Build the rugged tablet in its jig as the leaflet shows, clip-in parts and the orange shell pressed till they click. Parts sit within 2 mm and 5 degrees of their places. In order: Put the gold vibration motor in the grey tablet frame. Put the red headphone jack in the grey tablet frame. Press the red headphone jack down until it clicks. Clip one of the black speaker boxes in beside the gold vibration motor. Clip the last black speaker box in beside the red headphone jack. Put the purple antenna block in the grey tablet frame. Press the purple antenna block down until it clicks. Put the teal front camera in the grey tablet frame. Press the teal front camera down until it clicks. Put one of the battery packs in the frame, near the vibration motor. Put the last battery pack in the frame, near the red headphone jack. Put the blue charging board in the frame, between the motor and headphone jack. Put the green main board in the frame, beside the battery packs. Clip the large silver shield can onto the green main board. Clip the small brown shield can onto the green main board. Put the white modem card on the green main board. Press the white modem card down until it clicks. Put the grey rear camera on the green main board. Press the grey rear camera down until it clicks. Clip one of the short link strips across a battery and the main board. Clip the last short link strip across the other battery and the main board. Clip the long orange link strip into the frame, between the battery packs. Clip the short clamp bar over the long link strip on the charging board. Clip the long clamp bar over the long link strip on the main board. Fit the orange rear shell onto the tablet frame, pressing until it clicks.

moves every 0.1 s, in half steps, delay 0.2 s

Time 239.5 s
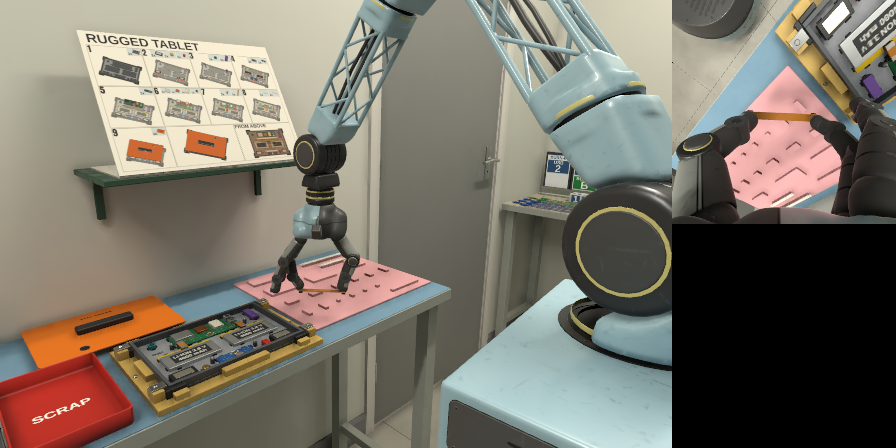C515 R488594481499600500401499514072t500452676i530594676m500547678r470595676e541436428

R419500435500542500500
R419500435500540500500
R419500435499536502500
R420502436500532500500
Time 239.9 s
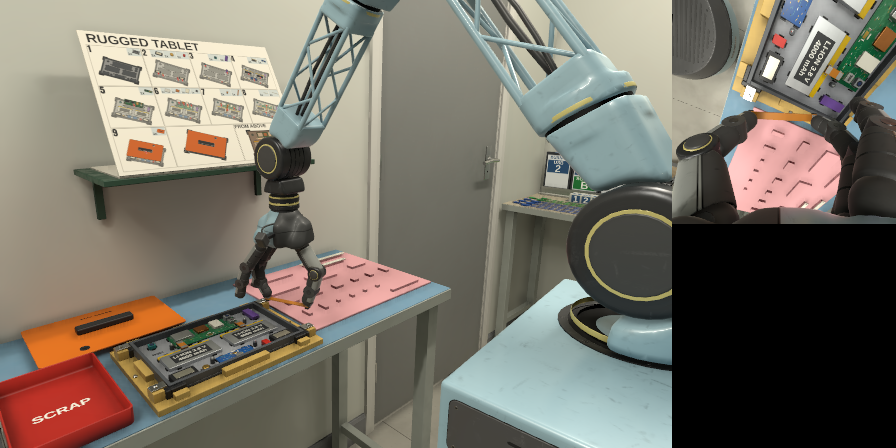C515 R470594467499600500410499544074t500451676i530594676m500548678r470595676e529437419

R422504437500530500500
R430508443502526501500
R442514454500520503500
R457518467499512502500
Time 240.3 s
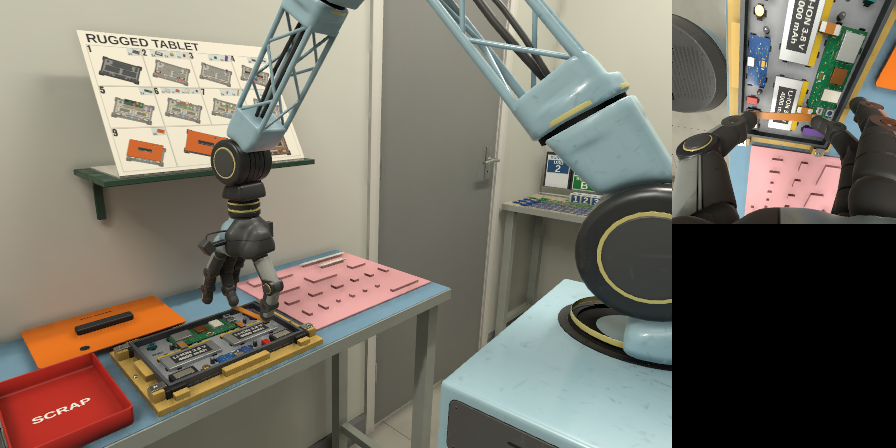C515 R454594453499600500424499565074t500451676i530594676m500548678r470595676e518439410

R473520479500508500500
R487512491
hold
R502500501499500502500
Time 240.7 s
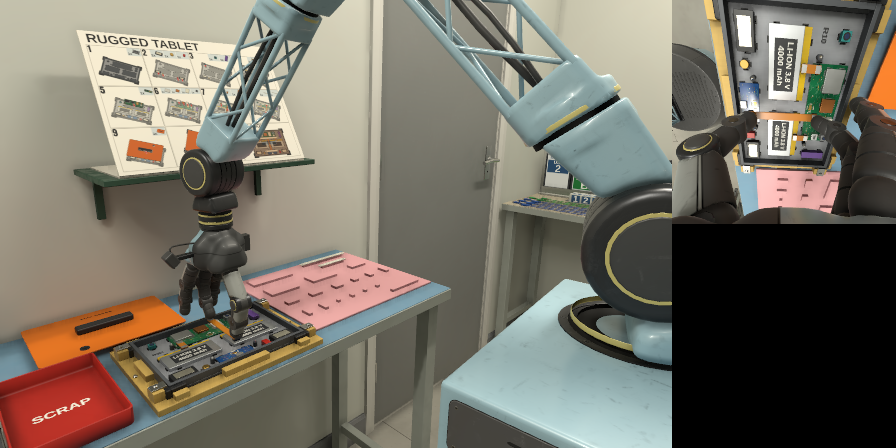C515 R444598446499600501432499573074t500451676i530594676m500548678r470595676e511443406

hold
hold
Ri500505498r500506497
Ri500506497
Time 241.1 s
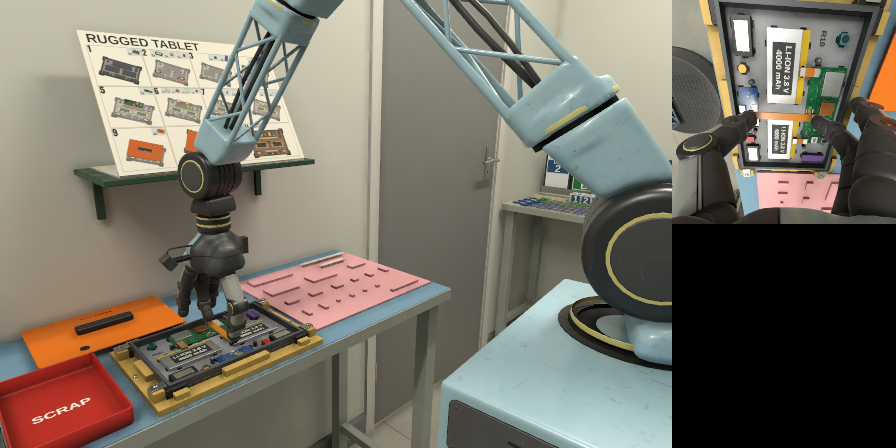C515 R443598445499600500432499574074t500451676i530594676m500548678r470595676e510443406

Ri500506497
Ri500506497r500506497
Ri500506497r500506497
Ri500506497r500506497
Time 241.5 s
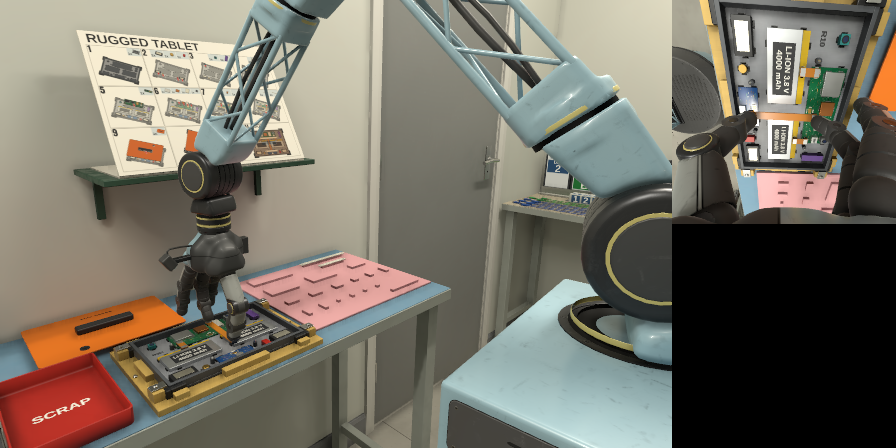C515 R443598445499600500432499574074t500451676i530600674m500548678r470600673e510443406

Ri500506497m500488499r500505497
Ri500505497r500505497
hold
hold
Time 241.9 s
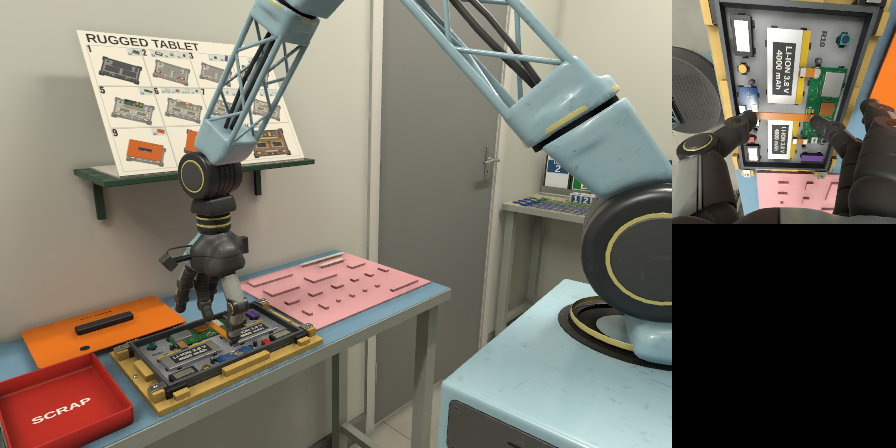C515 R443598445499600500432499574072t500451676i530607670m500547678r470607670e510443406

R500506500
R500512500501500498500
R500518500
R500518500
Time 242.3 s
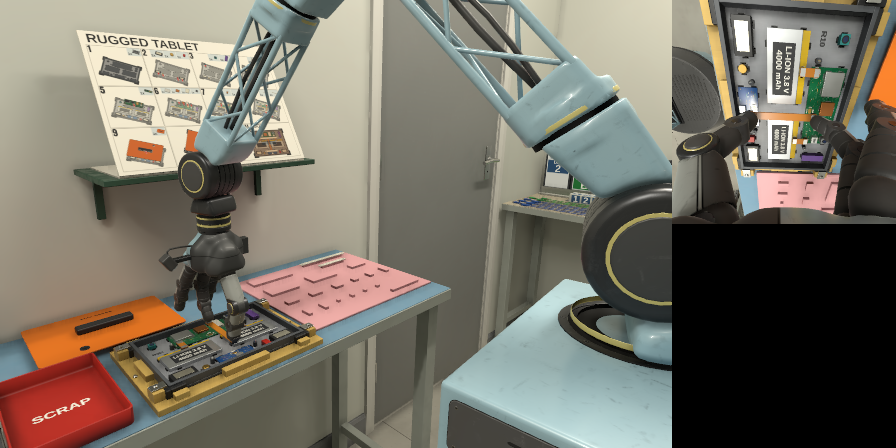C515 R443599445499600500432499574072t500452676i530609669m500547678r470610668e510443406

R502516501
R502512501
R500512500
R500514500
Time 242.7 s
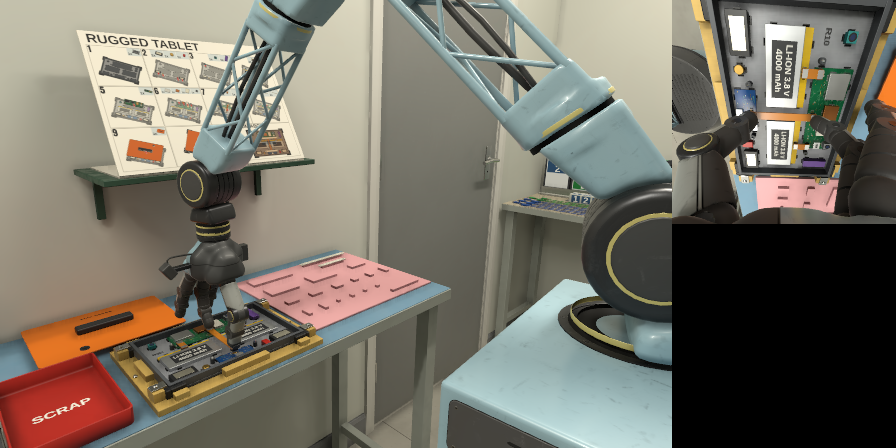C515 R443602445499600501432499574072t500452676i530609668m500547678r470610668e508445406

R500522500
R501530498i500505496r500505496
R501530498t500506500m500493500
R501526498i500505496r500505496
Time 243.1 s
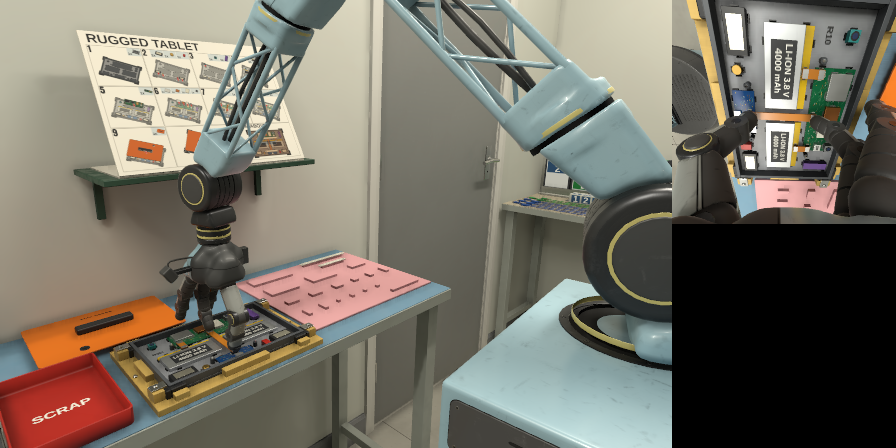C515 R443604446499600501432499574072t500451676i530609668m500547678r470610668e507446407

R501516498i500505496r500505496
R501506498i500505496r500505496
R501498498i500505497r500505496
R501490498
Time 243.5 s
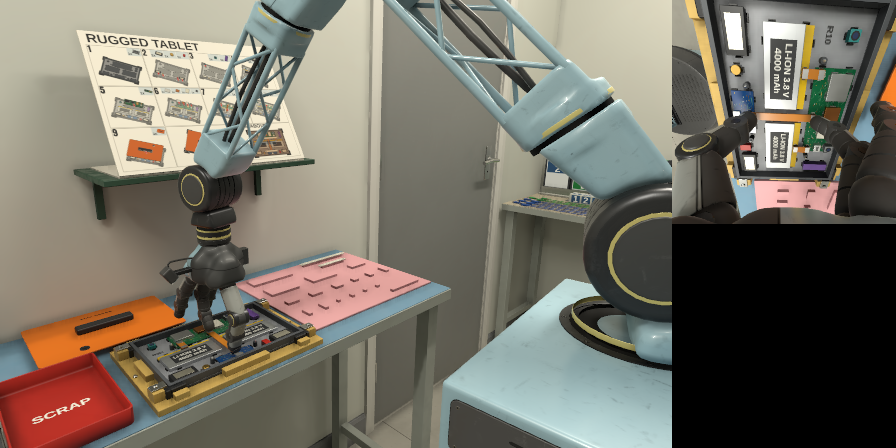C515 R443604446499600501432499574072t500451675i530616663m500547677r470617663e507446407

R500480500i500503498
R500474500i500505496
R500480500
Ri500504496
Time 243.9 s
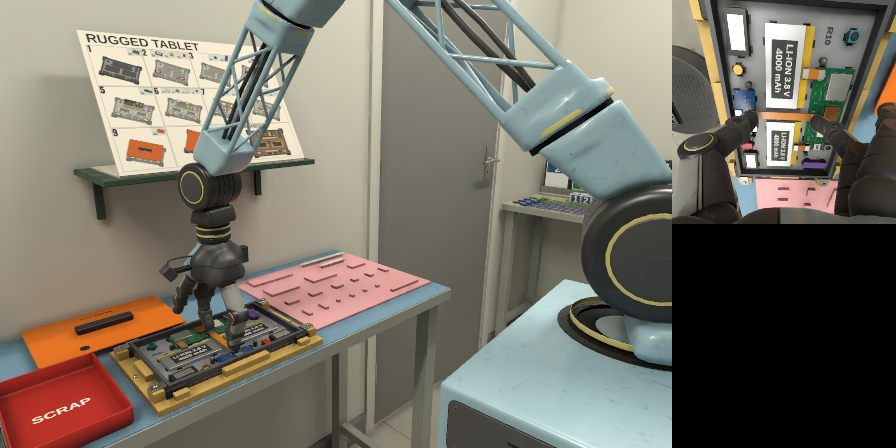C515 R443602445499600501432499574066t500454676i530620661m500544678r470620660e508445406

hold
hold
R506490509500498500500t500497500i500500501m500505500r500503498
R511478520500494500500t500493500m500508500
